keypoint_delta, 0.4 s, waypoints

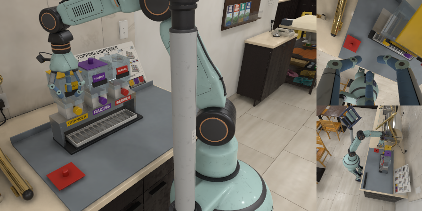R -314 401 815, 0 100 1, 71 0 71, 43, tips 0 -29 146, 25 15 146, -26 15 146. Base. Camera 698, 1 49 87, 100 -1 0

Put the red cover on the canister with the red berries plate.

R488618419499499494504500501t500500500i501500500m500500500
